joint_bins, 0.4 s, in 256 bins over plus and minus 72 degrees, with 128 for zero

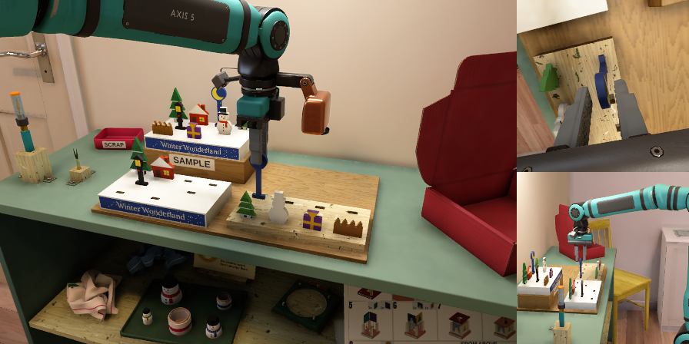R joints 46 -4 107 0 76 68, 444 -399 125, 0 1 -100, 91 -41 0, 24. Camera -290 -325 454, 89 -9 -45, -10 -99 -1

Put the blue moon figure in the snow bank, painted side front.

128 128 129 128 127 128 56
